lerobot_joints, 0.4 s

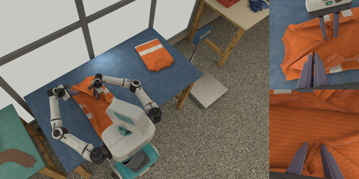R joints 78 12 -72 63 -97 87 -43, 563 -15 28, -2 26 -97, 100 2 -1, 36. L joints 85 27 -67 55 -76 84 -64, 628 114 146, 8 -59 -81, -100 -2 -8, 4. Torso joints 277. Base. Camera -298 249 1684, 38 -31 -87, -60 -80 3
{"right_j1.pos": 78.0, "right_j2.pos": 12.2, "right_j3.pos": -72.3, "right_j4.pos": 62.7, "right_j5.pos": -96.7, "right_j6.pos": 87.4, "right_j7.pos": -42.9, "right_grip.pos": 28, "left_j1.pos": 85.3, "left_j2.pos": 27.5, "left_j3.pos": -66.9, "left_j4.pos": 54.7, "left_j5.pos": -75.7, "left_j6.pos": 84.1, "left_j7.pos": -63.8, "left_grip.pos": 3, "t1.pos": 276.9, "forward.pos": 0.0, "left.pos": 0.0, "turn_left.pos": 0.0}

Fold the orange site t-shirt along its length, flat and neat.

{"right_j1.pos": 77.4, "right_j2.pos": 12.2, "right_j3.pos": -72.6, "right_j4.pos": 62.5, "right_j5.pos": -97.0, "right_j6.pos": 86.7, "right_j7.pos": -43.2, "right_grip.pos": 28, "left_j1.pos": 85.3, "left_j2.pos": 27.5, "left_j3.pos": -66.9, "left_j4.pos": 54.7, "left_j5.pos": -75.7, "left_j6.pos": 84.1, "left_j7.pos": -63.8, "left_grip.pos": 5, "t1.pos": 276.9, "forward.pos": 0.0, "left.pos": 0.0, "turn_left.pos": 0.0}
